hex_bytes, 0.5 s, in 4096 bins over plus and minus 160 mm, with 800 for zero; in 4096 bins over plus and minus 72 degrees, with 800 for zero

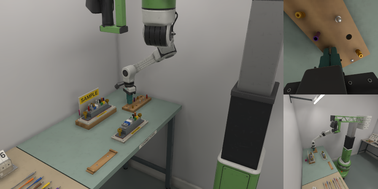R -90 777 1530, 0 100 0, 53 0 -85, 6. Base. Camera 1614, 0 43 90, 100 1 0

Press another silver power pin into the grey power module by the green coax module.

73096141F806802846FEF800800800
